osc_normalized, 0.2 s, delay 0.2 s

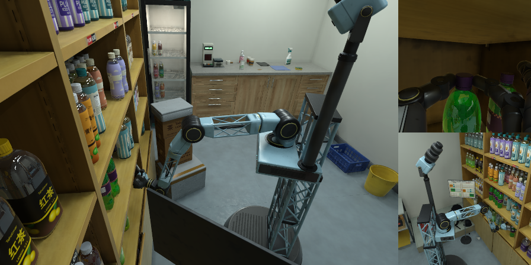R 972 236 873, 98 1 20, 1 -100 0, 23, tips 0 -25 175, 30 95 176, 0 22 177, -30 96 176. Base. Camera 274 1145 1832, 19 -83 -52, -97 -24 3

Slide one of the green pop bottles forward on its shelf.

[0.009, 0.002, -0.030, 0.000, 0.000, 0.000, 0.89, 0.000, 0.000, 0.000, 0.000, 0.000, 0.000, 0.000, 0.000, 0.000, 0.000, 0.000, 0.000, 0.000, 0.000, 0.000]
